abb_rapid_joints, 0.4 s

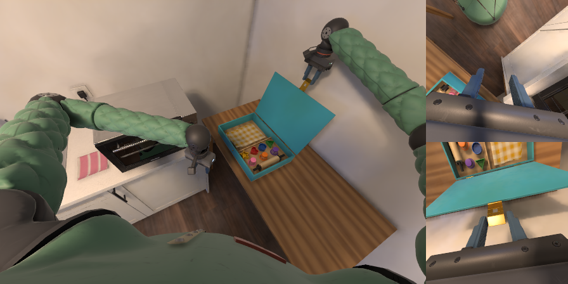R joints 70 38 -58 77 70 -104 84, 940 -329 424, -1 0 -100, 80 61 -1, 38. L joints 67 48 -95 140 62 -88 76, 442 120 263, 0 0 -100, 30 96 0, 50. Torso joints 921. Base. Camera 140 13 872, 59 11 -80, 18 -98 0
T_ROB_R: MoveAbsJ [69.7,38.4,-58.3,76.7,69.7,-103.7,84.1], vmax, fine, tool0;
T_ROB_R: g_MoveTo 38.1;
T_ROB_L: MoveAbsJ [66.6,48.1,-95.4,140.1,61.9,-87.6,76.1], vmax, fine, tool0;
T_ROB_L: g_MoveTo 50.0;
Set_torso [921.2];
Set_base [0.0,0.0,0.0];

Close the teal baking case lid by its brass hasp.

T_ROB_R: MoveAbsJ [69.7,38.4,-58.3,76.9,69.6,-103.6,84.2], vmax, fine, tool0;
T_ROB_R: g_MoveTo 30.8;
